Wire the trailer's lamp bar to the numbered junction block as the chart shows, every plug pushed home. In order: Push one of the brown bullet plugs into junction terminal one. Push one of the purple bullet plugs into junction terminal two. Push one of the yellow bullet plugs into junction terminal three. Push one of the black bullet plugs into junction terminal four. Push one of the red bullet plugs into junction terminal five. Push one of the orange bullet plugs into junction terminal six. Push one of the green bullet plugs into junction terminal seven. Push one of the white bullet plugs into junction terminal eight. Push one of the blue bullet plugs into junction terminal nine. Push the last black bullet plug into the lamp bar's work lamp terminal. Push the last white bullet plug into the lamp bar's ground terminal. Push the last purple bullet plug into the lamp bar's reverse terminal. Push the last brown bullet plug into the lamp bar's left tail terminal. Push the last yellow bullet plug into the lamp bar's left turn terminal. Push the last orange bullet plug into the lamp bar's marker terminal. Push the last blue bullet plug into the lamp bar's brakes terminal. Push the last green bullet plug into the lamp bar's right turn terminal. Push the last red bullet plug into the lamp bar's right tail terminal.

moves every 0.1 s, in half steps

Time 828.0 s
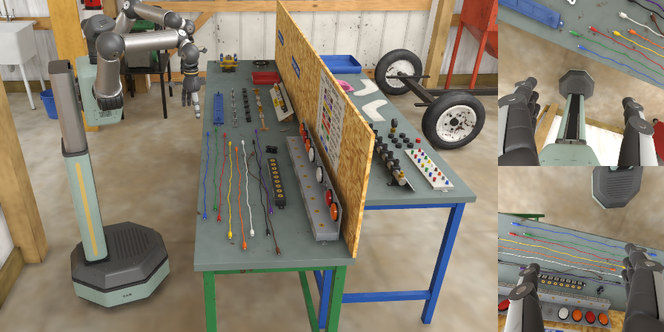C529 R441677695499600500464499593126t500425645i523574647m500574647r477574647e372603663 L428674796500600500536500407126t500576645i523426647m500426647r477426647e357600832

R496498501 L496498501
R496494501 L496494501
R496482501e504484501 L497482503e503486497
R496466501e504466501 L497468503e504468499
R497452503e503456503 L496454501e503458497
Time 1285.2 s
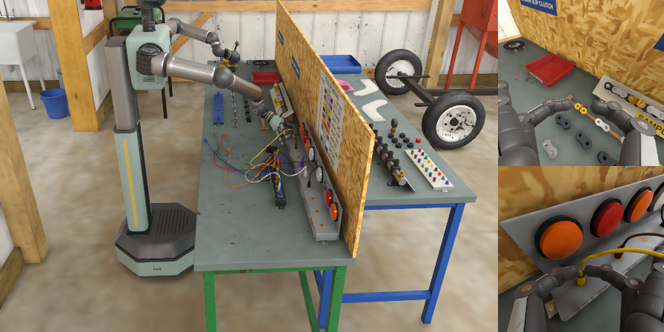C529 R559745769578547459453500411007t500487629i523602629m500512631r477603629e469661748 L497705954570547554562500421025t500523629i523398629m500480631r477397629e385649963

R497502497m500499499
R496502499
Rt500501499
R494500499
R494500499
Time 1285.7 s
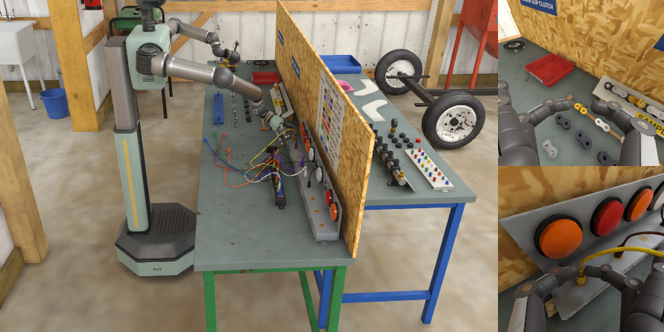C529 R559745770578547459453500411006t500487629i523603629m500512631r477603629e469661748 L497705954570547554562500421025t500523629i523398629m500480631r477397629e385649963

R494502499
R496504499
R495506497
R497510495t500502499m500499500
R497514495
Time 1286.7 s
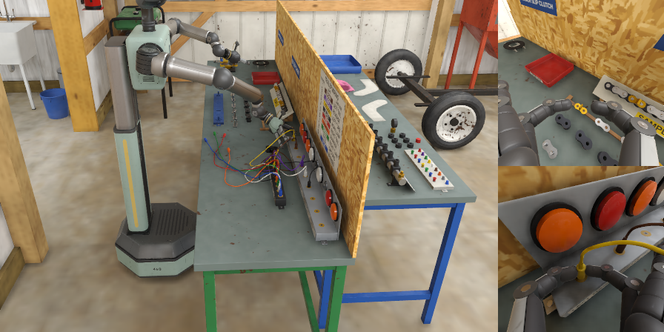C529 R559748770578547459454500411009t500486629i523603629m500513631r477603629e469663749 L497705954570547554562500421025t500523629i523398629m500480631r477397629e385650963

hold
R499494494i500499501m500496498
Rt500504497i500496503m500493496r500497503
Rt500506497i500494505m500491495r500493506
Rr500493506
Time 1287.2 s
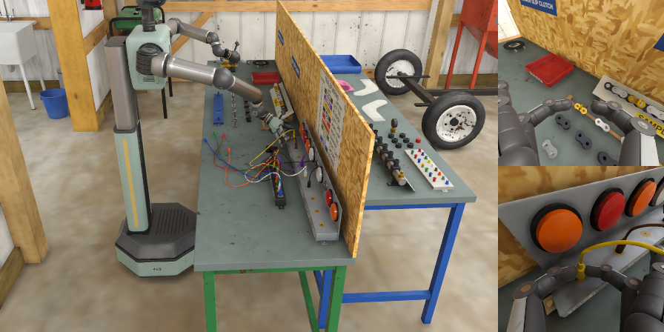C529 R559748770578547459454500411008t500486629i523598632m500512631r477599633e469663749 L497705954570547554562500421025t500523629i523398629m500480631r477397629e385649963

R499496496t500503498i500498502m500496497r500497503
Rt500497499i500503498m500503499r500502498
Rt500492500i500505496m500508500r500505496
Rt500492500m500509501r500504497
Rt500493500m500507501
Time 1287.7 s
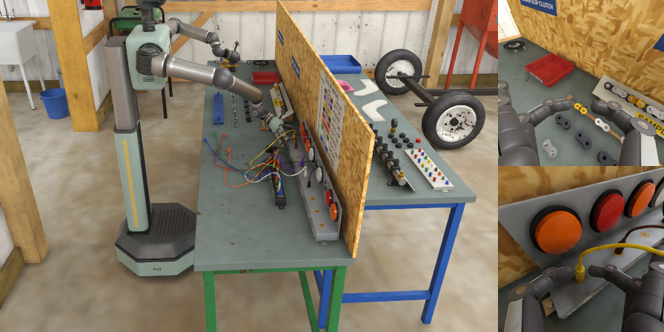C529 R559748770578547459453500412021t500479629i523602630m500519631r477599632e469663749 L497705954570547554562500421025t500523629i523398629m500480631r477397629e385649963

Rt500497500r500504496
Rm500501500r500503497
hold
Rr500501499
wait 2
R498500499
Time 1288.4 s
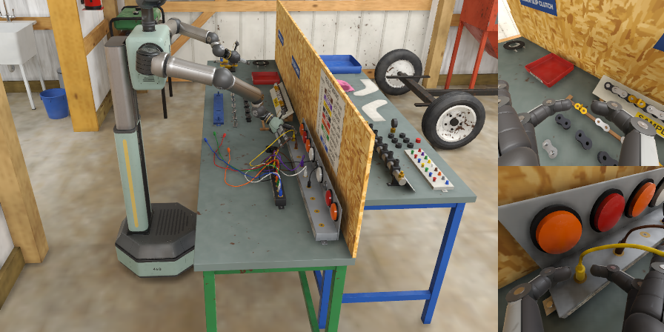C529 R559748770578547459453500411025t500477629i523602630m500521631r477602629e469663749 L497705954570547554562500421025t500523629i523398629m500480631r477397629e385649963

hold
hold
hold
R497484497
R499474494
R499478494
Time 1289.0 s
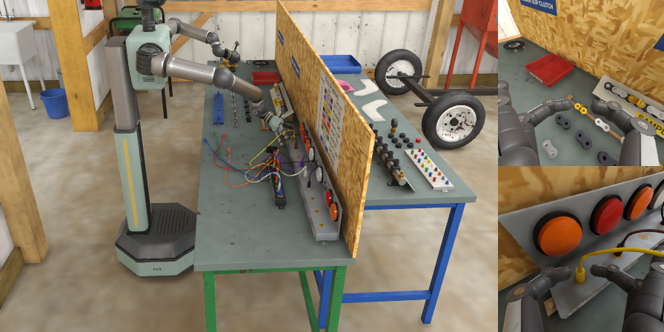C529 R559745769578547459454500411025t500477629i523602630m500521631r477602629e469661748 L497705954570547554562500421025t500523629i523398629m500480631r477397629e385649963

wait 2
Ri500501499
Rt500502500m500498500
Rt500505500m500495500
Rm500495500
Rt500504500m500495500
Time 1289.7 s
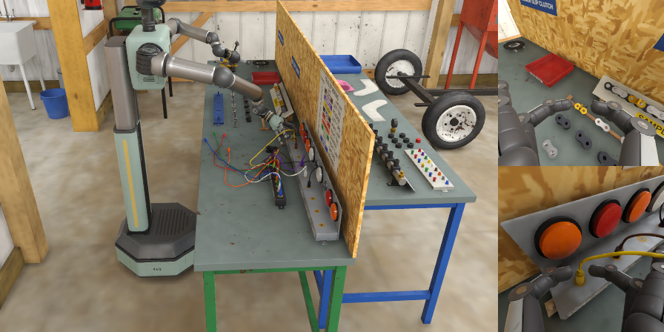C529 R559744769578547459453500411019t500481629i523603629m500517631r477602629e469661747 L497705954570547554562500421025t500523629i523398629m500480631r477397629e385649963

Rt500503500m500495500
Rt500503500m500495500
Rt500503500
Rt500504500
Rt500501499i500499501m500497499
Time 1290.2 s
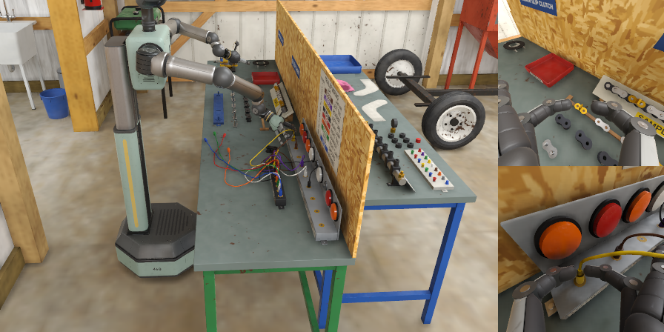C529 R559744769578547459453500411008t500485630i523603629m500511631r477602629e469661747 L497705954570547554562500421025t500523629i523398629m500480631r477397629e385649963

Rt500505497i500496504m500491495r500496504
Rt500502500i500500501m500501500r500501500
Ri500501499m500503501
Rr500501499
Rr500501499
hold
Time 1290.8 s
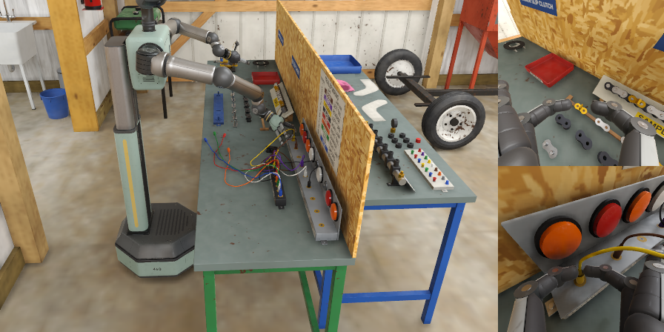C529 R559744769578547459453500411006t500487629i523601631m500511630r477601631e469661747 L497705954570547554562500421025t500523629i523398629m500480631r477397629e385649963

Ri500503497r500502498
hold
R499502496
hold
R498504499t500501499
R496504501
R496504501
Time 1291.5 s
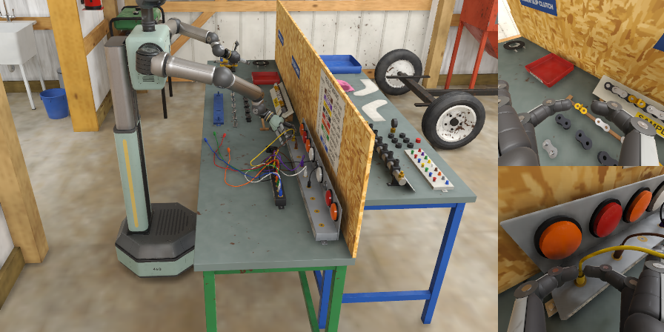C529 R559745769578546459453500412006t500488628i523601631m500511630r477601631e469661748 L497705954570547554562500421025t500523629i523398629m500480631r477397629e385649963

R496504501
R496504501t500500501
hold
Rt500499501
hold
Rt500499501
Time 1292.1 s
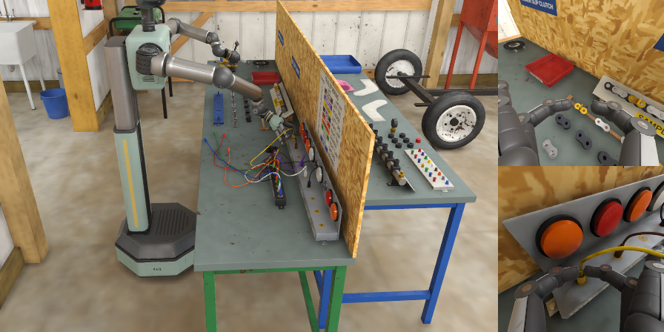C529 R559745770578546459453500412005t500488628i523601631m500511630r477601631e469661748 L497705954570547554562500421025t500523629i523398629m500480631r477397629e385649963

R496508499t500498502
R496510499
R496512499
R495516497
R495518497
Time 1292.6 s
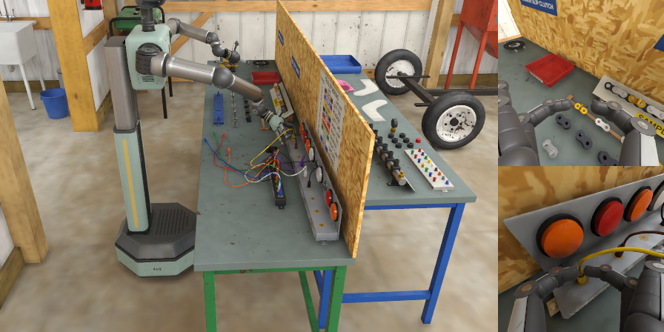C529 R559745770579546459453501412005t500488628i523601631m500511630r477601631e469662749 L497705954570547554562500421025t500523629i523398629m500480631r477397629e385650963

R495520495
Rt500498503
Rt500497503
hold
Rt500497504
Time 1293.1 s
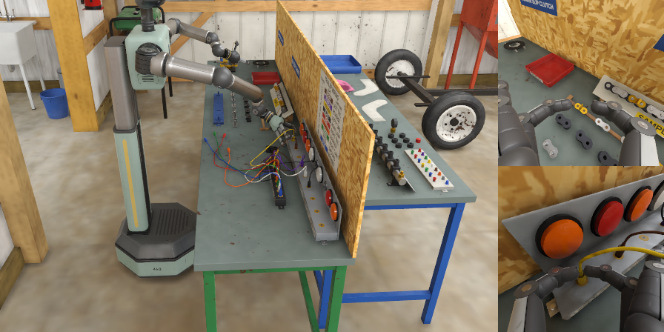C529 R559745770579546459453501412006t500488628i523601631m500511630r477601631e469662749 L497705954570547554562500421025t500523629i523398629m500480631r477397629e385650963

R493520497
hold
R493522497
R493524497t500496504
R491526496
hold
Rt500496505
Rt500496505
hold
R493526497t500493505m500502500
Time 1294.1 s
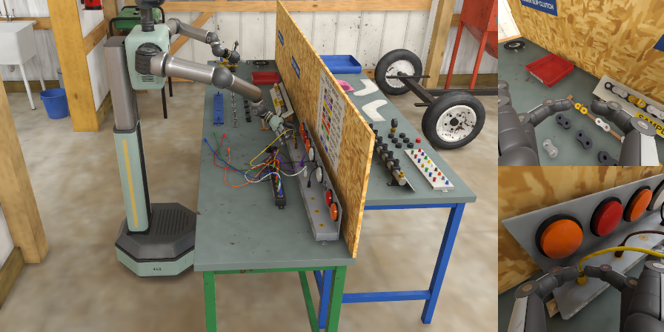C529 R559745770579546459453501412006t500488628i523601631m500511630r477601631e469662749 L496705954570547554562500421025t500523629i523398629m500480631r477397629e386650963

R493520497t500488504m500506500
R493514497t500483504m500509500
R496508499t500482504
R497502503t500482504
Rt500493501
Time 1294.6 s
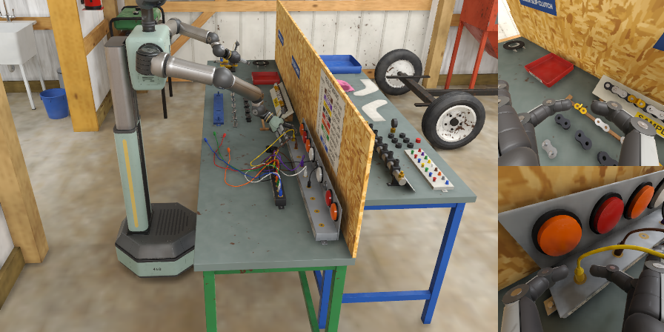C529 R559746770578547459454500411031t500471632i523601631m500520631r477601631e469662748 L497705953569547554562500421025t500523629i523398629m500480631r477397629e385650963

R498490500t500503498
Rt500507497
Rt500506498
hold
hold
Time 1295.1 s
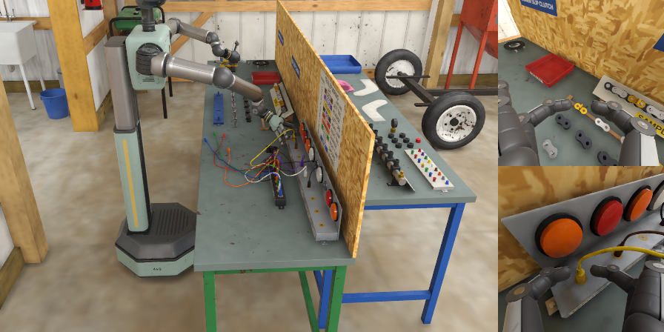C529 R559745770578547459453500411026t500477629i523601631m500520631r477601631e469661748 L497704954570547554562500421025t500523629i523398629m500480631r477397629e385649963

hold
hold
hold
R472490511
R444480525500500502500
R424468536503500505500
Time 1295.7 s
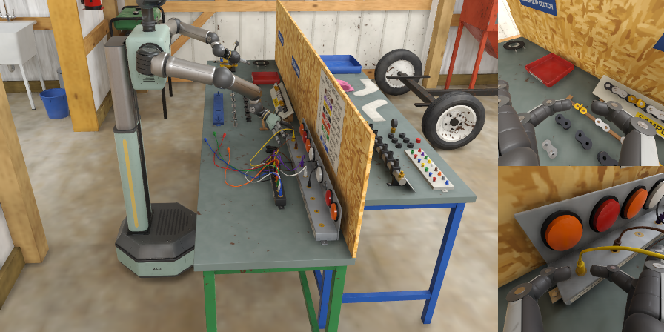C529 R553743773578547459454500411025t500477629i523601631m500520631r477601631e469661747 L497705954570547554562500421025t500523629i523398629m500480631r477397629e385649963

R417458540507500511500
R422452545511500520500e503484505
R432450545515502527500e513428530
R436444544515502529500e511390538
R443450536510502526500e506396534
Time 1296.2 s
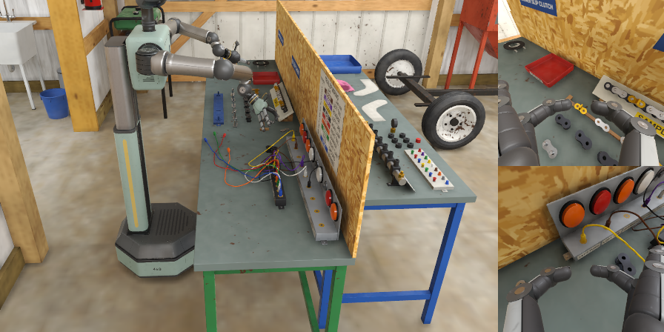C529 R534731786568565466454501411025t500477629i523601631m500520631r477601631e471648748 L497704954570547554562500421025t500523629i523398629m500480631r477397629e385649963

R463470519506502517500e500440518
hold
R497500495
hold
hold
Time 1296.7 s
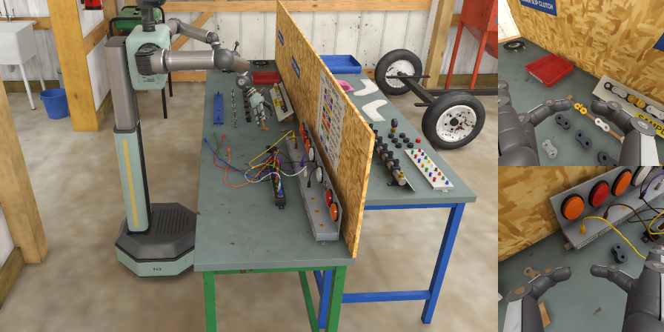C529 R529728788563571467454500411025t500477629i523601631m500520631r477601631e471641750 L497705953570547554562500421025t500523629i523398629m500480631r477397629e385650963

hold
R498468499511506504500e496464491
R497438495524510507500e489430470
R484430483531508509500e478418440
R465440473535506510500e469436411
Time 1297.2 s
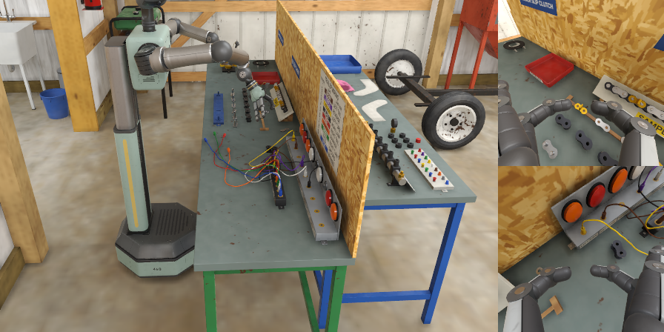C529 R528718788558578475449510415025t500477629i523601631m500520631r477601631e468628743 L497705954570547554562500421025t500523629i523398629m500480631r477397629e385650963

R451462464536508512500e465468397
R441482460535508516500
R439494461532510521500
R441498460530512522500
R439500461532514521500
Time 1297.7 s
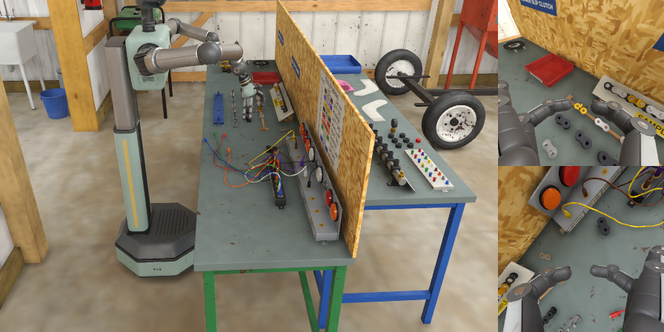C529 R513712778544590497439527426025t500477629i523601631m500520631r477601631e457625716 L497705953570547554562500421025t500523629i523398629m500480631r477397629e385650963

R439500461532514521500
R439500461529514520500
R439502459529514520500
R437502457529516520500
R435500458529518520500e424520432
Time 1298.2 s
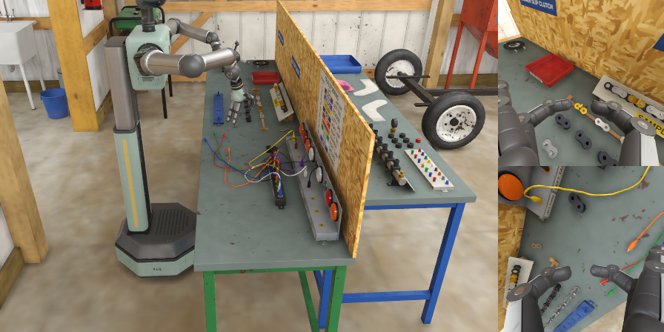C529 R496712769528594518424533444025t500477629i523601631m500520631r477601631e440632693 L497705953570547554562500421025t500523629i523398629m500480631r477397629e385650963

R432500456529518520500
R430502457529518520500
R433512460525518521500
R440524463521518526500
R457538473514518532500
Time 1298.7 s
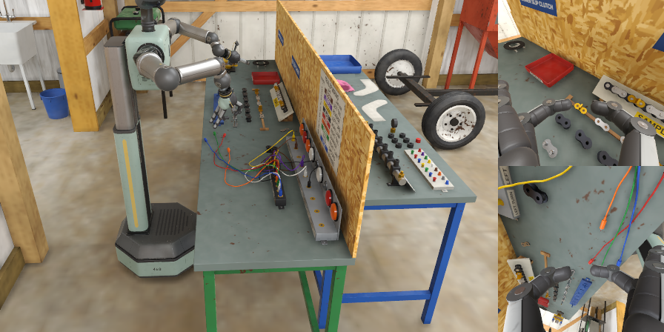C529 R478715758514592537410527466025t500477629i523601631m500520631r477601631e417640678 L497704953570547554562500421025t500523629i523398629m500480631r477397629e385650963

R475550483508516533500
R490560492506514534500
R495566495504516536500
R495574497504514534500
R495580497504514528500e544518522
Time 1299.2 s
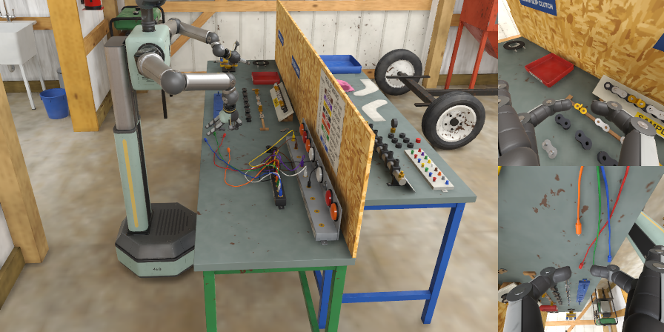C529 R474732756490590543402497481025t500477629i523601631m500520631r477601631e425644682 L497705953570547554562500421025t500523629i523398629m500480631r477397629e385650963

R497572497504510516500
R497558497504504507500
R498530499
hold
R498498500
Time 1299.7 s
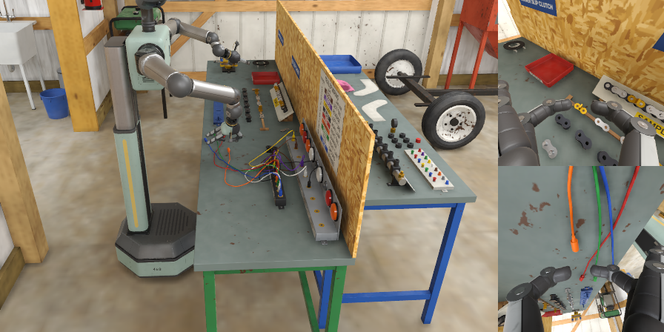C529 R474744755484588546402490485025t500477629i523601631m500520631r477601631e429648684 L497704953570547554562500421025t500523629i523398629m500480631r477397629e385650963

hold
hold
hold
R500500500
R500500502
hold
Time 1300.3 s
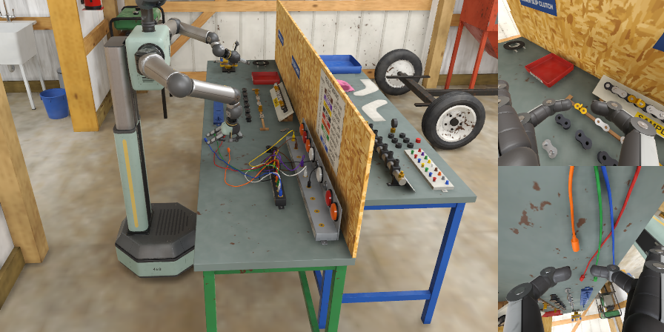C529 R474745756484588546402490485025t500477629i523601631m500520631r477601631e430648684 L497704953570547554562500421025t500523629i523398629m500480631r477397629e385650963

hold
R498498499
hold
R498510500
R498532500500502500500
R498548500
R498554500
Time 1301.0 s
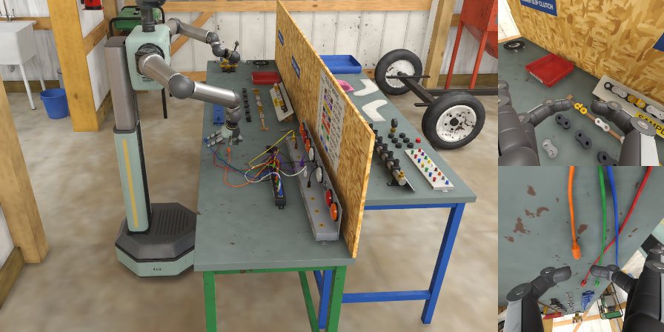C529 R474751756485588546401490486025t500477629i523601631m500520631r477601631e431650685 L497705953570547554562500421025t500523629i523398629m500480631r477397629e385650963

R498548500
R498536499
R498520499
R498508499
hold
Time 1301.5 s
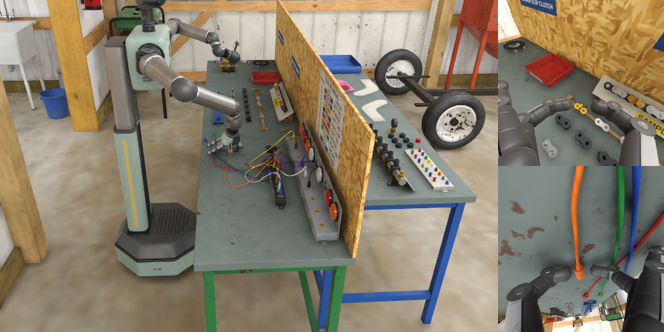C529 R475759756485588546401490486025t500478628i523601631m500520631r477601631e433654687 L497704953570547554562500421025t500523629i523398629m500480631r477397629e385650963

hold
hold
R499502502t500501501i500502498m500497500
R497502505t500503501m500495500
R497502507m500495500
R496504507500500500500t500503501m500495500
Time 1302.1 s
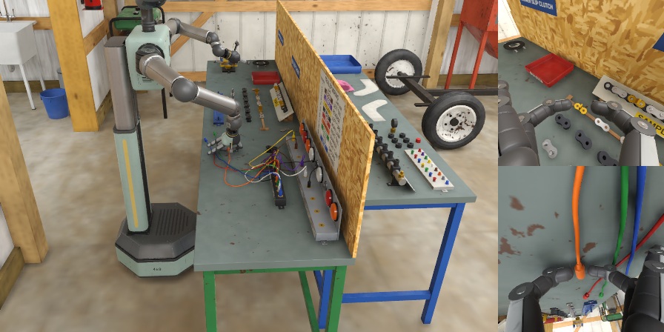C529 R475759757485588546401491487017t500481628i523600631m500516631r477601631e433654687 L497704953570547554562500421025t500523629i523398629m500480631r477397629e385650963

Rt500503501m500495500
R496502501m500495500
Rt500502501m500495500
Rt500503501m500495500
R496498499t500502499i500502498m500494497r500501499
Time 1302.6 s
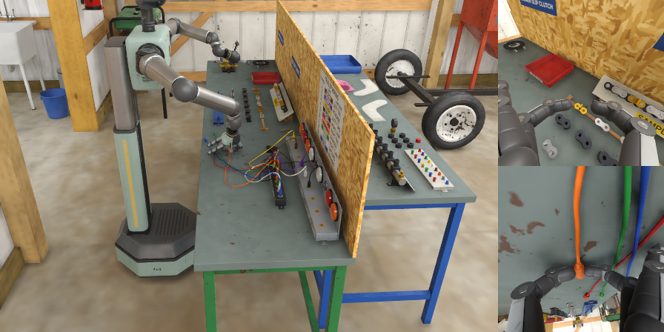C529 R475759757486588546401491487009t500484629i523600632m500511631r477601631e434654687 L497705953570547554562500421025t500523629i523398629m500480631r477397629e385650963

R496494499t500511493i500499500m500481486r500499501
R496486501t500519486i500497503m500471474r500496504
R498476500t500517488i500494504m500474478r500493506
R498468500t500516490i500493505m500476482r500492506
R498460500t500512493i500493505m500480487e499480496
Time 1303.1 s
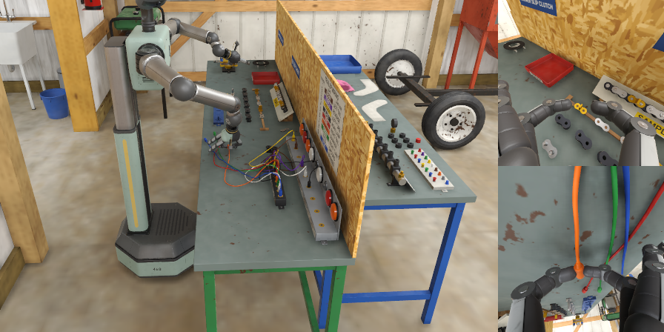C529 R475754757485588546401490487008t500485628i523592638m500510630r477593637e432653686 L497704953570547554562500421025t500523629i523398629m500480631r477397629e385650963

R498452500t500511494i500493504m500482489r500493505
R498450499i500493504r500493504
R500470498
R498490500t500511493i500494503m500482488
R498498500r500495502
